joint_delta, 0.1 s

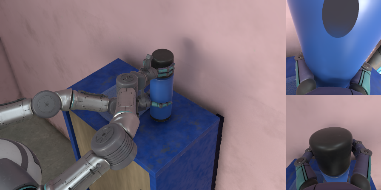R joints 114 17 67 69 32 37 4, 578 -64 1413, 98 15 -12, 14 -99 -7, 66, tips 0 -41 96, 8 36 97, -8 36 97. L joints 93 -13 41 34 -6 21 55, 589 -60 1263, 91 -39 -10, -39 -92 0, 62, tips 0 37 96, 8 -36 97, -8 -36 96. Torso joints 574. Camera -72 -696 2088, 50 56 -66, 71 -70 -6

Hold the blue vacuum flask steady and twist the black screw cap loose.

R492558471457506206455485t500537494i500473496m500472496 L497501505497489498508485t500459491i500532497m500540491
